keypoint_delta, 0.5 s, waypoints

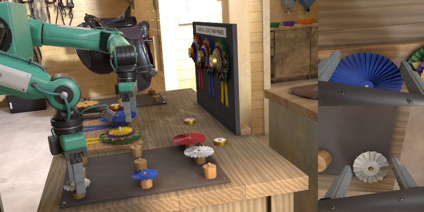R -216 357 781, 0 100 0, 40 -1 -92, 70. L -128 347 1290, 0 100 0, -10 0 -100, 104. Base. Camera 1281, -2 24 97, 100 8 0

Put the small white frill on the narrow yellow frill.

R500500500500499500500499500 L500523500500500506499500493 B500500500
